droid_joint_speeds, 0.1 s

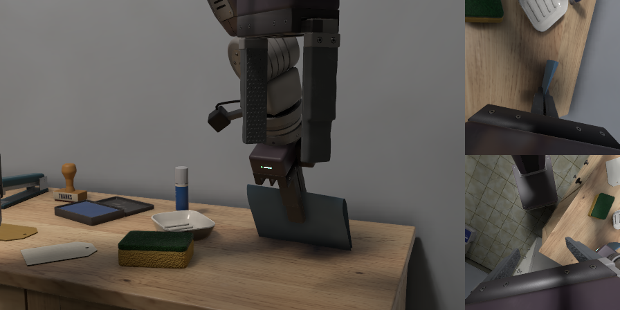R joints -26 30 101 0 49 26, 407 -22 963, 0 0 -100, 0 100 0, 110. L joints -9 58 96 -76 23 28, 558 206 818, 38 31 -87, 69 53 49, 2. Torso joints 666. Camera 154 -489 1038, 39 91 -17, 92 -40 0

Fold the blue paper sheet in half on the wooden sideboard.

[0.00, 0.00, 0.00, 0.00, 0.00, 0.00, 0.00, -0.22, 0.17, 0.41, -1.66, 0.48, 1.83, 0.98, 0.001]
